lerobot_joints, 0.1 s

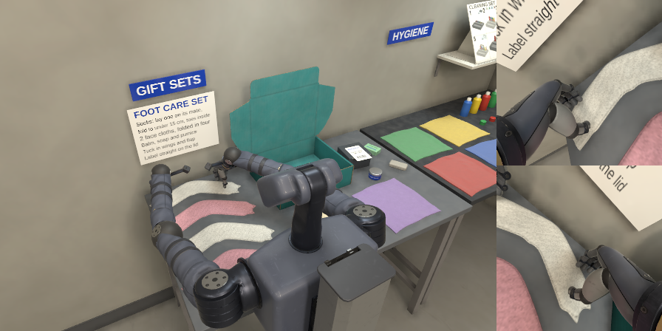R joints 76 8 -66 46 -136 64 -144, 763 -80 836, 0 0 -100, 100 3 0, 45, tips 15 17 124, 21 77 125, 4 77 125, -12 77 122, -27 80 109. L joints 75 9 -51 33 42 -60 15, 794 165 835, 0 0 -100, -100 6 0, 45, tips 15 -17 124, 21 -77 125, 4 -76 125, -12 -78 122, -27 -80 109. Torso joints 583. Base. Camera -405 376 1809, 73 -37 -58, -47 -88 -3
{"right_j1.pos": 75.9, "right_j2.pos": 8.4, "right_j3.pos": -66.5, "right_j4.pos": 46.4, "right_j5.pos": -136.1, "right_j6.pos": 64.3, "right_j7.pos": -143.6, "right_grip.pos": 47, "right_thumb_x.pos": 15.1, "right_thumb_y.pos": 16.9, "right_thumb_z.pos": 123.9, "right_index_x.pos": 21.0, "right_index_y.pos": 76.8, "right_index_z.pos": 125.0, "right_middle_x.pos": 4.1, "right_middle_y.pos": 77.2, "right_middle_z.pos": 125.2, "right_ring_x.pos": -12.4, "right_ring_y.pos": 77.2, "right_ring_z.pos": 121.8, "right_little_x.pos": -27.4, "right_little_y.pos": 79.5, "right_little_z.pos": 109.4, "left_j1.pos": 75.1, "left_j2.pos": 8.9, "left_j3.pos": -51.0, "left_j4.pos": 33.0, "left_j5.pos": 42.1, "left_j6.pos": -60.1, "left_j7.pos": 15.3, "left_grip.pos": 47, "left_thumb_x.pos": 15.2, "left_thumb_y.pos": -17.0, "left_thumb_z.pos": 123.9, "left_index_x.pos": 21.0, "left_index_y.pos": -76.9, "left_index_z.pos": 125.1, "left_middle_x.pos": 4.1, "left_middle_y.pos": -76.5, "left_middle_z.pos": 125.4, "left_ring_x.pos": -12.4, "left_ring_y.pos": -77.6, "left_ring_z.pos": 121.7, "left_little_x.pos": -27.4, "left_little_y.pos": -79.5, "left_little_z.pos": 109.4, "t1.pos": 583.1, "forward.pos": 0.0, "left.pos": 0.0, "turn_left.pos": 0.0}

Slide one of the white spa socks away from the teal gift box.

{"right_j1.pos": 75.2, "right_j2.pos": 8.2, "right_j3.pos": -66.8, "right_j4.pos": 45.9, "right_j5.pos": -136.3, "right_j6.pos": 63.3, "right_j7.pos": -143.4, "right_grip.pos": 47, "right_thumb_x.pos": 15.2, "right_thumb_y.pos": 16.7, "right_thumb_z.pos": 123.9, "right_index_x.pos": 20.9, "right_index_y.pos": 76.3, "right_index_z.pos": 125.0, "right_middle_x.pos": 4.1, "right_middle_y.pos": 77.1, "right_middle_z.pos": 125.5, "right_ring_x.pos": -12.5, "right_ring_y.pos": 77.5, "right_ring_z.pos": 121.7, "right_little_x.pos": -27.4, "right_little_y.pos": 79.6, "right_little_z.pos": 109.4, "left_j1.pos": 74.6, "left_j2.pos": 8.6, "left_j3.pos": -51.0, "left_j4.pos": 32.4, "left_j5.pos": 41.9, "left_j6.pos": -59.2, "left_j7.pos": 15.1, "left_grip.pos": 47, "left_thumb_x.pos": 15.3, "left_thumb_y.pos": -16.8, "left_thumb_z.pos": 123.9, "left_index_x.pos": 20.9, "left_index_y.pos": -76.3, "left_index_z.pos": 125.0, "left_middle_x.pos": 4.1, "left_middle_y.pos": -77.0, "left_middle_z.pos": 125.8, "left_ring_x.pos": -12.5, "left_ring_y.pos": -77.6, "left_ring_z.pos": 121.6, "left_little_x.pos": -27.4, "left_little_y.pos": -79.6, "left_little_z.pos": 109.3, "t1.pos": 583.1, "forward.pos": 0.0, "left.pos": 0.0, "turn_left.pos": 0.0}
